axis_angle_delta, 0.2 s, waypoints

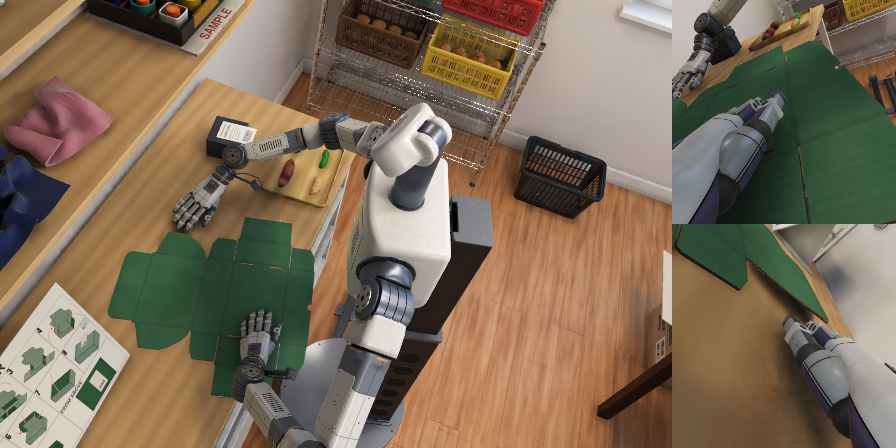R 561 -274 813, 26 19 -95, 41 86 29, 30, tips 55 104 74, 27 143 97, 5 153 102, -18 145 97, -40 123 85. L 289 130 814, -19 -32 -93, -19 94 -28, 30, tips 56 -104 74, 27 -144 97, 4 -154 102, -17 -147 95, -40 -125 83. Base. Camera 275 860 2366, -7 -61 -79, -98 -9 15

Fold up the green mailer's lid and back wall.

right position: 1.0 3.4 -0.2; rotation: 0.02 -0.14 0.99 7.3; gripper: 3.0; thumb: 0.0 0.0 0.0; index: 0.0 0.0 0.0; middle: 0.0 0.0 0.0; ring: 0.0 0.0 0.0; little: -0.1 0.0 0.0
left position: -0.2 0.7 -1.9; rotation: 0.79 0.61 -0.08 6.5; gripper: 1.5; thumb: 0.0 0.0 0.0; index: 0.0 0.0 0.0; middle: -0.4 0.9 0.9; ring: -0.7 1.5 1.4; little: -0.5 1.5 1.3
base: 0.0 0.0 0.0
